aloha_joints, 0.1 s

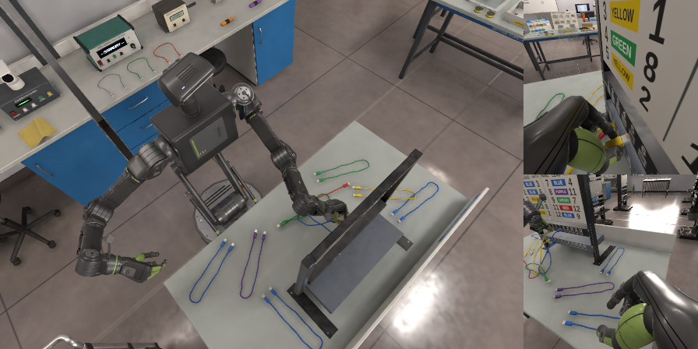R joints -20 63 52 102 112 -90 6, 332 -425 287, -12 63 -77, 98 18 -1, 14, tips 15 26 124, 15 68 125, 7 43 74, -10 41 66, -22 39 59. L joints 56 0 -31 65 -25 -101 114, 678 185 200, 56 5 -83, 0 -100 -6, 3, tips 16 -34 124, 16 -58 126, 6 -45 62, -10 -43 56, -22 -42 51. Torso joints 451. Base. Camera 808 -284 1322, -40 30 -87, 67 74 -6
[0.976, -0.006, -0.542, 1.128, -0.436, -1.766, 1.998, 0.03, 0.016, -0.034, 0.124, 0.016, -0.058, 0.126, 0.006, -0.045, 0.062, -0.010, -0.043, 0.056, -0.022, -0.042, 0.051, -0.356, 1.102, 0.904, 1.782, 1.947, -1.574, 0.103, 0.15, 0.015, 0.026, 0.124, 0.015, 0.068, 0.125, 0.007, 0.043, 0.074, -0.010, 0.041, 0.066, -0.022, 0.039, 0.059, 0.451, 0.000, 0.000, 0.000]

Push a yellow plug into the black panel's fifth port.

[0.976, -0.006, -0.542, 1.122, -0.436, -1.761, 2.000, 0.00, 0.016, -0.045, 0.121, 0.018, -0.046, 0.122, 0.006, -0.045, 0.062, -0.010, -0.043, 0.056, -0.021, -0.041, 0.051, -0.356, 1.102, 0.904, 1.782, 1.947, -1.574, 0.102, 0.14, 0.015, 0.026, 0.124, 0.015, 0.068, 0.125, 0.006, 0.043, 0.074, -0.010, 0.041, 0.066, -0.021, 0.039, 0.059, 0.451, 0.000, 0.000, 0.000]
